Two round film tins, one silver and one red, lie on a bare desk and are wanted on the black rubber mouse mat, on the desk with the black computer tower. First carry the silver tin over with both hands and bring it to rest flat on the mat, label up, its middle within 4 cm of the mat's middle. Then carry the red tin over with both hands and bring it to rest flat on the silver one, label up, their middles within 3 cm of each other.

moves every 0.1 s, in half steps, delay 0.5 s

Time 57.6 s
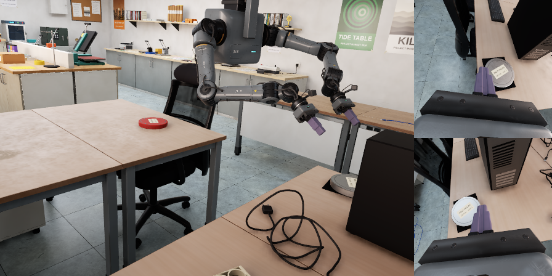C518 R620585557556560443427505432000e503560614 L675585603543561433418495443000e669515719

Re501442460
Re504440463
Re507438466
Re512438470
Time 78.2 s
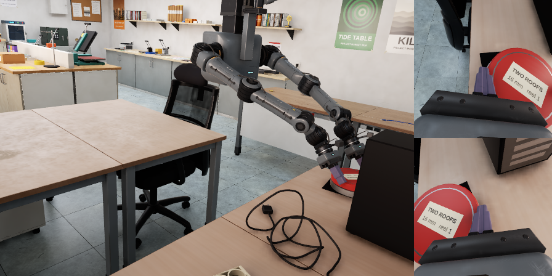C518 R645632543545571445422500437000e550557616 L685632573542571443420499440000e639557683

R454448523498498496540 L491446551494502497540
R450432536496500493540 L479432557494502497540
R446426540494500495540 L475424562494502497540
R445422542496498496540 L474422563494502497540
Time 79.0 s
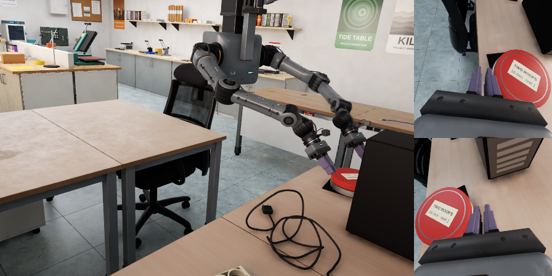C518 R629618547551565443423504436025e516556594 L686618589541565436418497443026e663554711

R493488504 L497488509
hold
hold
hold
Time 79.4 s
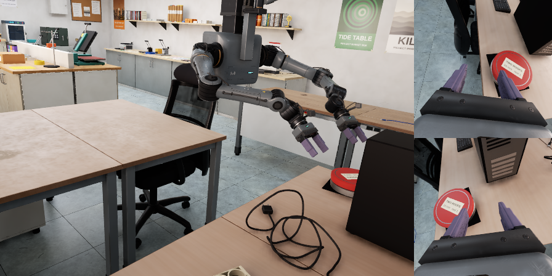C518 R618602555554561442424505435083e501552590 L680602602542561433417496444084e670550725

hold
hold
hold
hold
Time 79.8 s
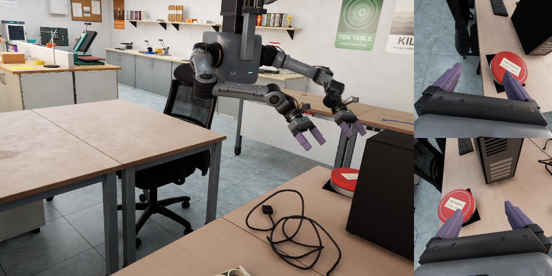C518 R616599557554560441424505435094e500552590 L679599604542561432417496445094e671549726

hold
hold
hold
hold
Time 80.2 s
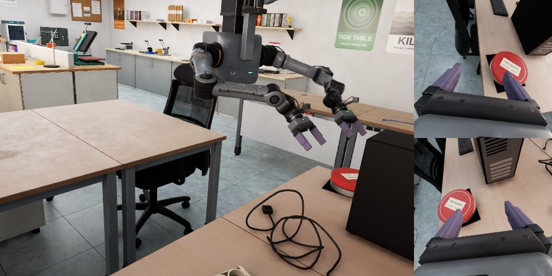C518 R616599557554560441424505435094e500552590 L679599604542561432417496445094e671549726

hold
hold
hold
hold
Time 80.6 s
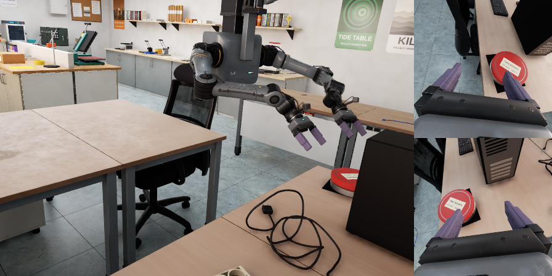C518 R616599557554560441424505435094e500552590 L679599604542561432417496445094e671549726

done
